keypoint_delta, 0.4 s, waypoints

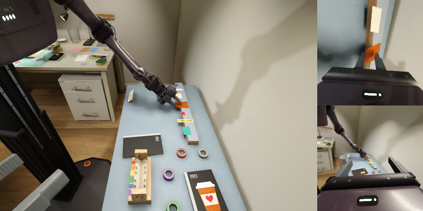R -168 214 110, 42 7 91, 87 -31 -38, 110. L 131 588 737, 74 67 3, 67 -74 3, 28. Base. Camera 628, 2 63 77, 100 -3 0

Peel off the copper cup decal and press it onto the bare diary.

R500500500 L500496501 B500500500
